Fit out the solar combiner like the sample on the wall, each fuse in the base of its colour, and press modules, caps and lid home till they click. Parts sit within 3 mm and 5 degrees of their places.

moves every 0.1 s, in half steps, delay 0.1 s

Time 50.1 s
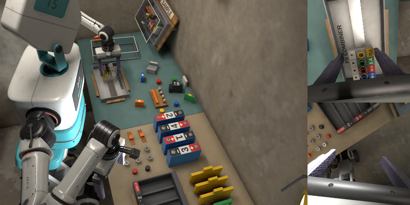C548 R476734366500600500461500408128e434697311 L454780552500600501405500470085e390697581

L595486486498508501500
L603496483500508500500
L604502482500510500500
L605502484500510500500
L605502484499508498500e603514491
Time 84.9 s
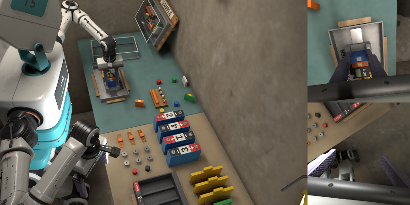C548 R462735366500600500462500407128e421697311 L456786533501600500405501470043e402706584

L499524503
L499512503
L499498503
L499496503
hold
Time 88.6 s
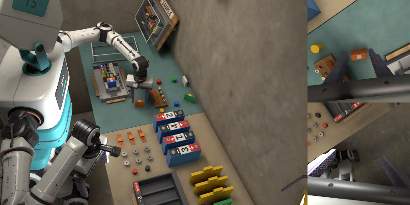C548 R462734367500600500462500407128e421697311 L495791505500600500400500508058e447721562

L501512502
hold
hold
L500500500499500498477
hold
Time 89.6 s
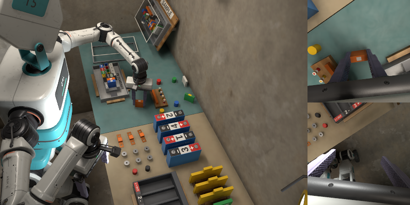C548 R462734367500600500462500407128e421697311 L495792505501600500400501508043e446721562

L483456513500494500500
L463448522501490502500
L439454538501482502500
L420462549501476502500
L411468554498474501500
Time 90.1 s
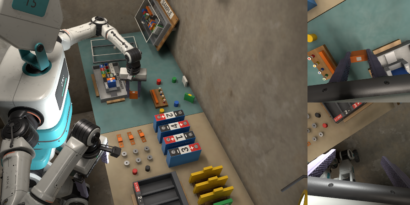C548 R462734367500600500462500407128e421697311 L483780513501600500400501494043e436716571

L410470555499474503500
L411474554501474502500
L416482550501476502500
L437502536499482503500
L460522524499488503500
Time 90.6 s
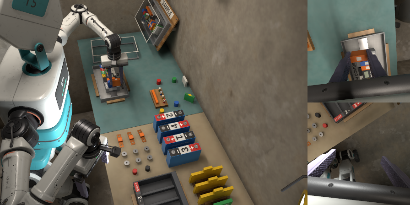C548 R462734367500600500462500407128e421697311 L461774526501600500404501472043e410708583

L481528513
L495522504
L500512500
hold
hold
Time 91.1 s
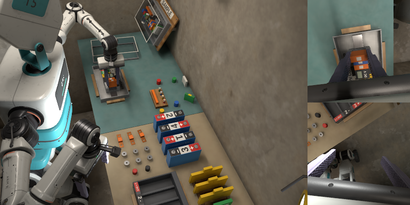C548 R462734367500600500462500407128e421697311 L458779528500600500405500470043e407708583

L498502505
L495504510500498500500
L496510508
L499516503
L499522503
L499524503
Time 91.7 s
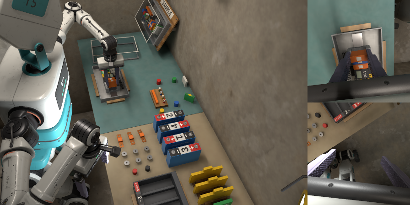C548 R462734367500600500462500407128e421697311 L458782529500600499405500469043e406707583

L501524502
L501522502
L501520502
L499524503
hold
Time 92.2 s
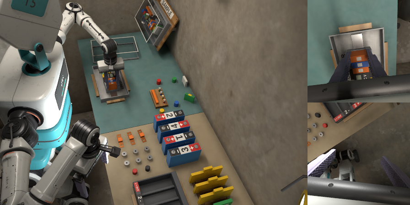C548 R462734366500600500462500407128e421697311 L458786529500600500405500469043e406708583

L499522503
L499510503
L499496503
L499494503
hold
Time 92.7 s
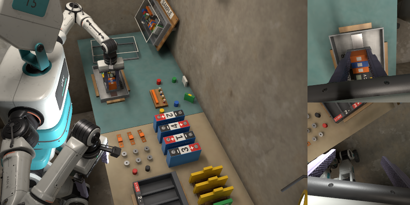C548 R462735367500600500462500407128e421697311 L458785529500600499405500469043e406708583

hold
L501498502
hold
L501496502
hold
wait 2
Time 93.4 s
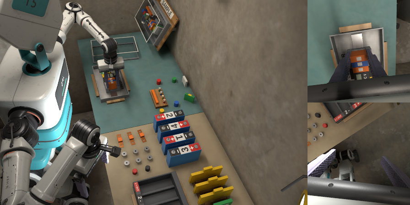C548 R462734367500600500462500407128e421697311 L458785529500600499405500469043e406708583

L501488502
L499476503
L498474501
L498476501
L501486497
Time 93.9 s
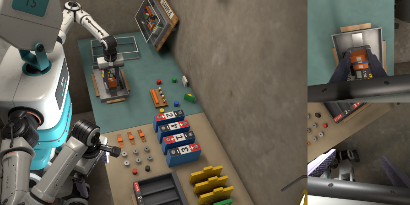C548 R462734367500600500462500407128e421697311 L458779529500600499405500469043e405707583

L504496492
L504500492
hold
hold
L497502503
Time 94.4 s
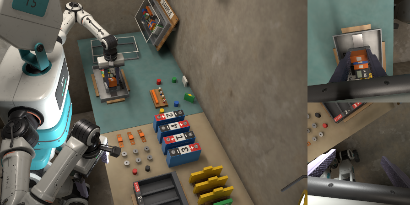C548 R462734367500600500462500407128e421697311 L458779528500600500405500469043e407707583

L496504508500502500500
L498512505
L499520503
L500524500
L500524500
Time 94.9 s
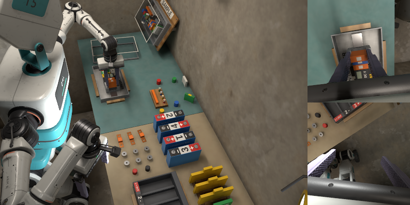C548 R462734367500600500462500407128e421697311 L458783529500600499405500470043e406708583

L500524500
L500524500
L500522500
L500528500
L500530500
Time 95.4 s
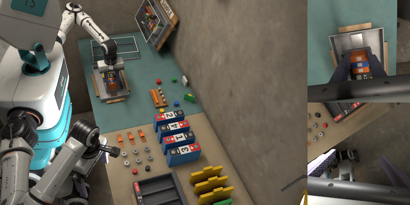C548 R461734366500600500462500407128e421697311 L458786529500600500405500470043e406709583

L500526500
L500512500
L500498500
L500494500
hold
hold
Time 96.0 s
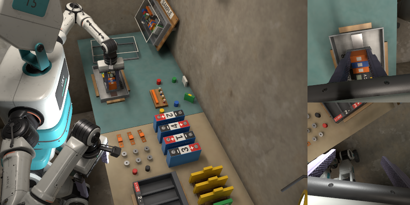C548 R462734367500600500462500407128e421697311 L458785529500600500405500470043e406709583

hold
L500498500
L500496500
hold
hold
L500496500500500500510
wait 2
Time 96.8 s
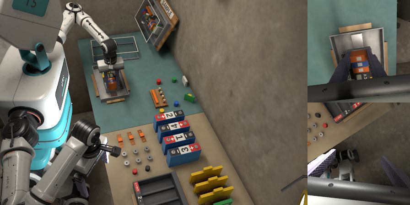C548 R462734367500600500462500407128e421697311 L458785529501600499405501470053e406708583

hold
hold
hold
L500492500
L500480500
L511466496498492501517
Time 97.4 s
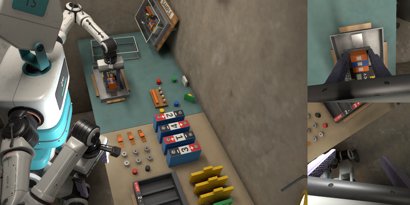C548 R462734367500600500462500407128e421697311 L458783529501600500405501470053e406708583

L530454489497476499500
L557456481495456498500e550504490
L584468473492438496500e567508486
L599476467492426495500e579514477
L604480465493420494500e581518472
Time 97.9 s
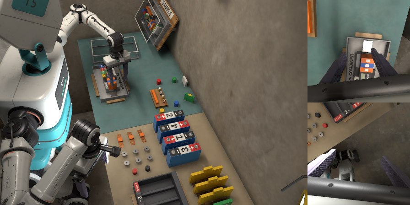C548 R462734367500600500462500407128e421697311 L473773524504600496423500436070e420710580

L609482466495418491500e583512465
L610482468496418489500
L608480468498418488500
L608480470498418488500
L608480470500418487500
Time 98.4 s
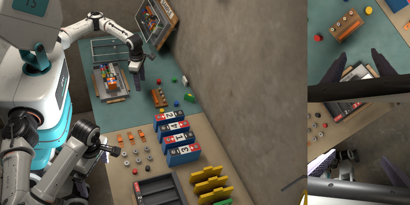C548 R462734367500600500462500407128e421697311 L502767515515599499491500400070e443712567

L608480470502418489500
L603482472503422490500
L598482476505426490500
L578484481505438490500
L553490487504458492500e533482445
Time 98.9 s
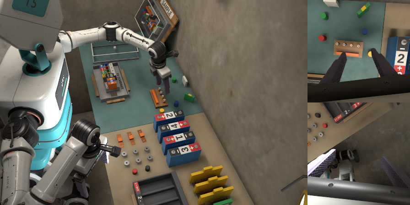C548 R462734367500600500462500407128e421697311 L530762507518597514560500420070e463710543

L528496496502478495500
L511498500501492497500
L503500501
hold
hold
B497500500
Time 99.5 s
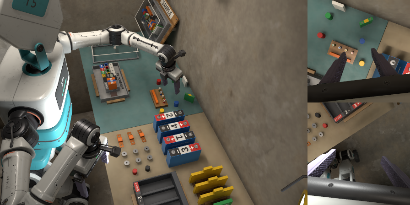C548 R462734367500600500462500407128e421697311 L536761506518597518572500430070e466708539

B486500500
B470500500
B456500500
B448500501
B445500501
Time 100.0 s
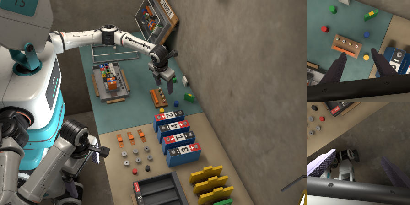C548 R447734366500600500462500407128e404697310 L521761505518597518572500430070e448709539

B447500500
B454500500
B465500500
B480500500
B495500498
